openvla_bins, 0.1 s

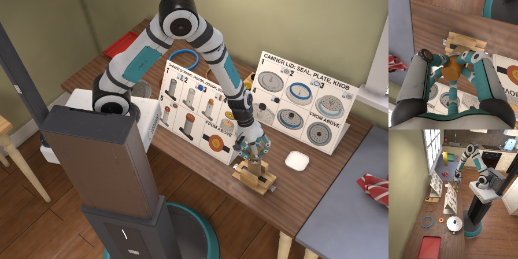R 225 87 1583, 29 75 59, -11 -59 80, 35, tips 0 -25 144, 23 -8 144, 15 21 145, -15 20 145, -25 -8 145. Base. Camera 1483, -9 -62 -78

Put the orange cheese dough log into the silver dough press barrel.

128 128 128 128 128 128 58 128 128 128 129 128 128 128 129 128 128 129 128 127 128 128 128 128 128
